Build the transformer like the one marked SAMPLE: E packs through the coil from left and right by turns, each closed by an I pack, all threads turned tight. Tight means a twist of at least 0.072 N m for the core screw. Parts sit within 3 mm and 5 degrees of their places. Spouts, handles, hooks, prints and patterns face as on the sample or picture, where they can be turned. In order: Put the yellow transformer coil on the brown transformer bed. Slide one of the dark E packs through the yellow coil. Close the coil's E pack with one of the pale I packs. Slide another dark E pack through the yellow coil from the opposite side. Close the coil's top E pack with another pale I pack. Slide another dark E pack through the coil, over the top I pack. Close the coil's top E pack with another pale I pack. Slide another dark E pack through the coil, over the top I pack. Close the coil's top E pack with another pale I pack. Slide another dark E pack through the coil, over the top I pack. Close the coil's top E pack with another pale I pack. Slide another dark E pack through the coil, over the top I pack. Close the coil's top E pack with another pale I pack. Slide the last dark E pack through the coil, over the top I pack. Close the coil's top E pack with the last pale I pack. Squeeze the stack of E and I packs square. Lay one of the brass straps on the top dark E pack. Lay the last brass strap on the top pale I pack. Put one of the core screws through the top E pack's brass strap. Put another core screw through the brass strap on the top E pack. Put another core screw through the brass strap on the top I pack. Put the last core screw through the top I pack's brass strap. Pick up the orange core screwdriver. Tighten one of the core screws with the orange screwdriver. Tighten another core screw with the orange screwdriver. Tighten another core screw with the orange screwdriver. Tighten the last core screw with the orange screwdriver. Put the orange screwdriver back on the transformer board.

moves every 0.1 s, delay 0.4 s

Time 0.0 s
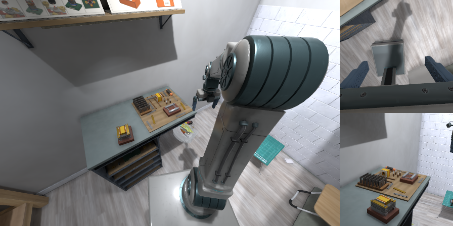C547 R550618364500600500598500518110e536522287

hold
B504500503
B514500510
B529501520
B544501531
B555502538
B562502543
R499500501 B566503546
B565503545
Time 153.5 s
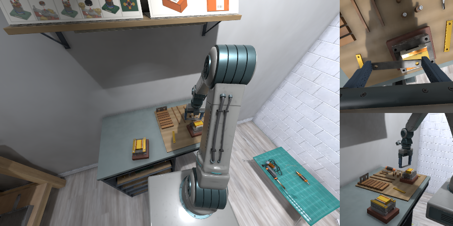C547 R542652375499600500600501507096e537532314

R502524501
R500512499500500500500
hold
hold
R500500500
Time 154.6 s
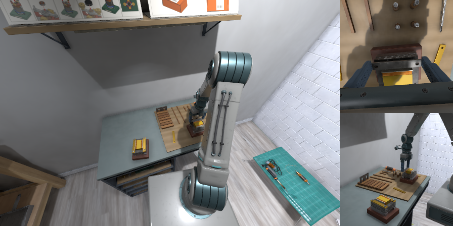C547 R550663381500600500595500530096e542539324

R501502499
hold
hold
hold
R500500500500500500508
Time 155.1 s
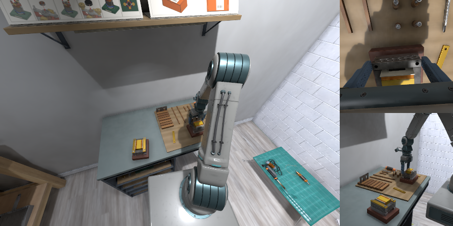C547 R550667380500600501595500530096e543541326

hold
hold
hold
hold
R499491501500500500504
R495484503
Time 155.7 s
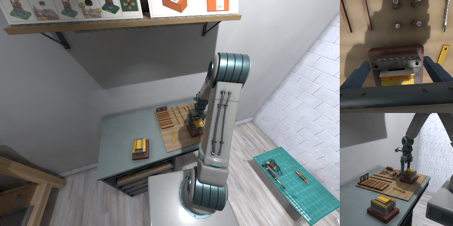C547 R550667380500600501595500530104e543541326

R482484510501500501500
R468492518502499501500
R457499524502499501500
R453501527503500501500
R452502527503500501500
R453502527503500501500
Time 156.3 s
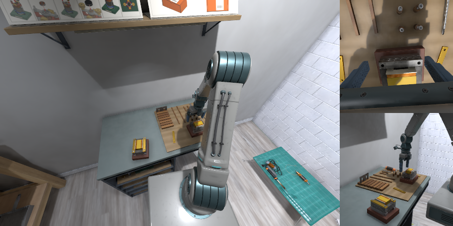C547 R544662384499600502595500530108e540539324

R453502527503500501500
R453502527503500501500
R453501527503499501500
R453502527503499501500
R454502527503500501500
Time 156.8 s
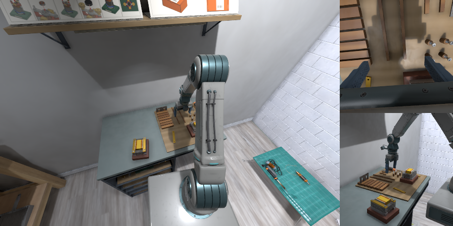C547 R520663398498600507595500531108e529544331

R455502527503500501500
R459501524503500501500
R465501520
R473501516502500501500
R480501512
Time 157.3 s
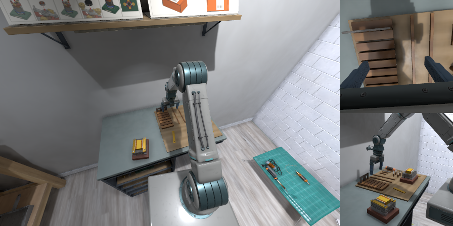C547 R497664411497599511595500531108e517553338

R489500507
hold
hold
R500500500
hold
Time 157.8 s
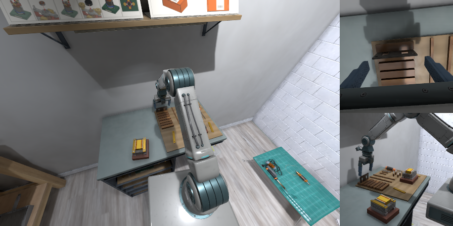C547 R484664418496599514595500531108e510559341

R500503500
R501508500500499500500
R501513501
R500514501
R500511500
hold
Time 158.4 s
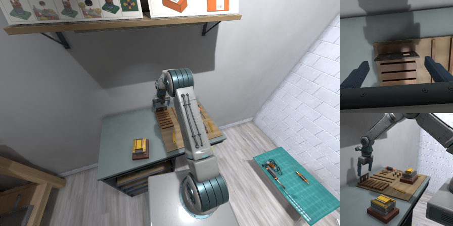C547 R484666419496599514595500532108e510560342

hold
hold
R500500500500500500486
hold
hold
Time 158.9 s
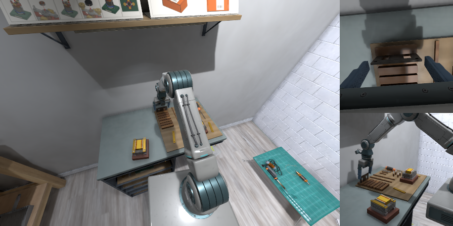C547 R484670419496599514595500532108e509562343

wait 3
R500495500500500500497
R500489500
R500480500
R498477498
R489481491497500499500
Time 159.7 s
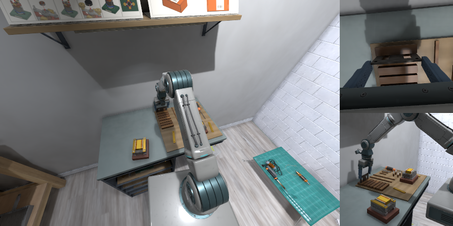C547 R484670419496599514595500532096e509562343

R478489481494500498500
R465498471490500497500
R458504464488500496500
R455507461487500496500
R456508462488500496500
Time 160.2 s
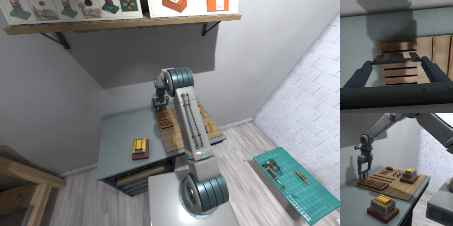C547 R481661417496599511595500532096e509558340

R463512468489500497500
R472519476492500498500
R484525491
R493526503501500501500
R496523514506500502500
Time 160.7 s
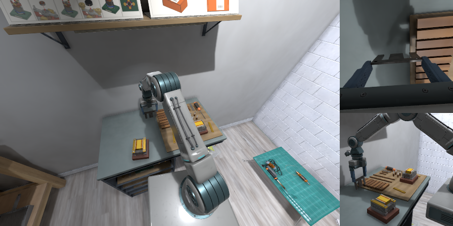C547 R460664399503600492595500532096e497562338

R495520520509500503500
R495524519509500503500
R495525515508500503500
R497522509
R498517504
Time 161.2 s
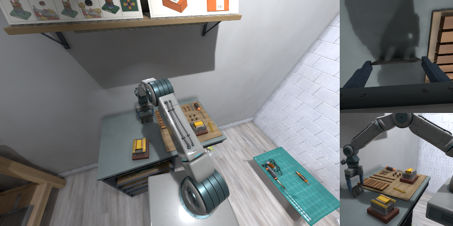C547 R453675398503600491595500532096e491570340

R499510502
R500504500
hold
hold
hold
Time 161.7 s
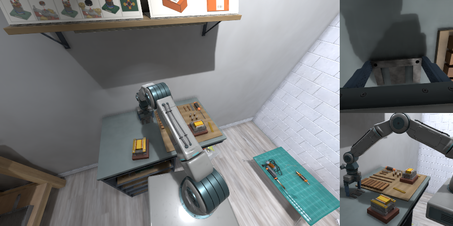C547 R452686404500600500595500532096e489577343

R500500500500500500510
R500500500500500500505
hold
hold
R501500497
R503500493
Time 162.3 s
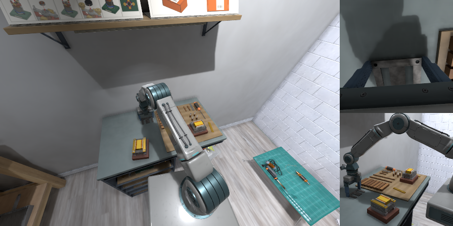C547 R452686404500600500595500532106e489577343

R504500489
R504499488
R503499490
hold
hold
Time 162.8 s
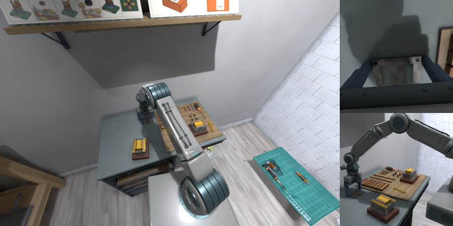C547 R452686403500600500595500532101e489576342

R500500500
hold
R500500500500500500493
hold
hold
